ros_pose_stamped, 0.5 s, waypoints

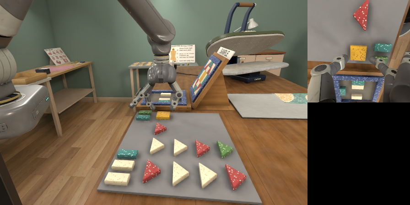R 594 40 59, 0 0 -100, -91 41 0, 60, tips 0 -42 176, 30 124 157, 0 41 178, -30 121 160. Base. Camera 365 -609 340, 26 89 -36, 95 -30 -4
pose: {position: {x: 0.5945, y: 0.0404, z: 0.0590}, orientation: {x: -0.542, y: 0.841, z: 0.001, w: 0.002}}
gripper: {position: 0.0598}
thumb: {thumb_x: 0.0000, thumb_y: -0.0422, thumb_z: 0.1758}
index: {index_x: 0.0303, index_y: 0.1244, index_z: 0.1573}
middle: {middle_x: 0.0000, middle_y: 0.0408, middle_z: 0.1781}
ring: {ring_x: -0.0303, ring_y: 0.1211, ring_z: 0.1603}
base: {forward: 0.0000, left: 0.0000, turn_left: 0.000}

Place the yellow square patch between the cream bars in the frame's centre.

pose: {position: {x: 0.5926, y: 0.0372, z: 0.0567}, orientation: {x: -0.541, y: 0.841, z: 0.000, w: -0.001}}
gripper: {position: 0.0605}
thumb: {thumb_x: 0.0000, thumb_y: -0.0425, thumb_z: 0.1759}
index: {index_x: 0.0303, index_y: 0.1235, index_z: 0.1580}
middle: {middle_x: 0.0000, middle_y: 0.0406, middle_z: 0.1782}
ring: {ring_x: -0.0303, ring_y: 0.1260, ring_z: 0.1563}
base: {forward: 0.0001, left: 0.0000, turn_left: 0.000}
